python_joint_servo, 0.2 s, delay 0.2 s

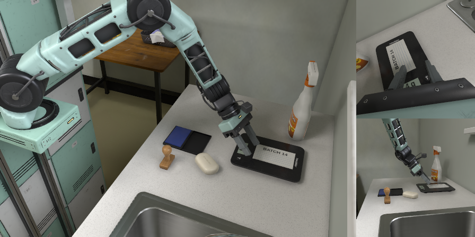R joints -32 56 6 96 86 -35 133, 792 164 69, 65 -16 -75, -24 -97 0, 49. Torso joints 818. Camera 869 -602 748, -31 73 -61, 92 39 0
arm.servo_j([-0.567, 0.971, 0.106, 1.668, 1.504, -0.607, 2.321])
arm.gripper.move(0.049)
torso.move(0.818)

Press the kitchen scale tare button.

arm.servo_j([-0.604, 0.968, 0.085, 1.738, 1.520, -0.645, 2.441])
arm.gripper.move(0.011)
torso.move(0.817)
